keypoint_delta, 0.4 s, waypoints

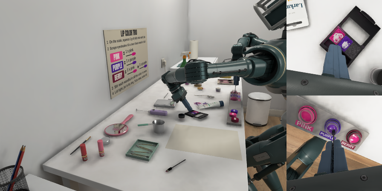R 567 358 1200, 5 100 1, -27 1 96, 2. L 234 434 1007, 53 82 -21, -36 0 -93, 0. Base. Camera 458, -2 32 95, 100 5 0

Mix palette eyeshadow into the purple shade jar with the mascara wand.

R492500494499500504501500496 L500507498501499501501499501 B500500500
